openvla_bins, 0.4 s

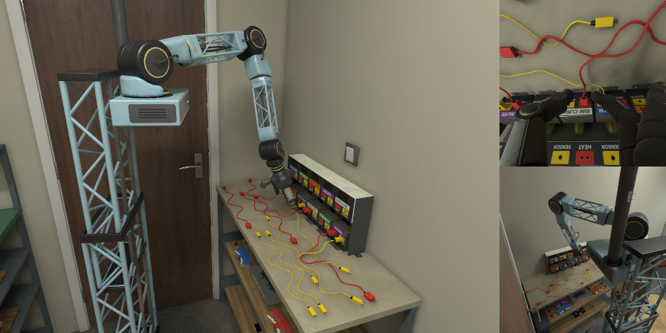R 189 165 1423, 36 85 38, -18 -34 92, 30, tips 0 -28 176, 30 120 161, 0 25 178, -30 122 159. Base. Camera 737, 2 -94 -34

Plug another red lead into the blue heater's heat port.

83 126 116 126 195 152 50 128 128 128 128 127 129 128 128 128 128 128 128 128 128 128
